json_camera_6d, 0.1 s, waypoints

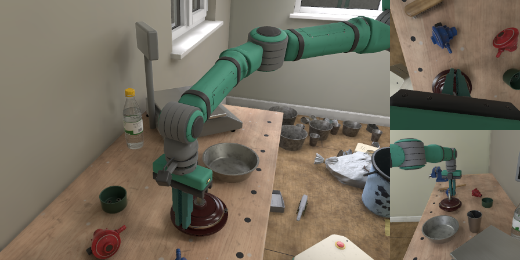R -29 221 744, 0 86 50, -86 -26 43, 8. Camera 637, 1 -87 -50
{"arm": {"position": [-0.029, 0.221, 0.744], "rotation": [-0.505, 0.432, -0.748, -0.863, -0.256, 0.435], "gripper": 0.008}}

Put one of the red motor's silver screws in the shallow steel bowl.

{"arm": {"position": [-0.028, 0.212, 0.741], "rotation": [-0.505, 0.431, -0.748, -0.863, -0.256, 0.436], "gripper": 0.007}}
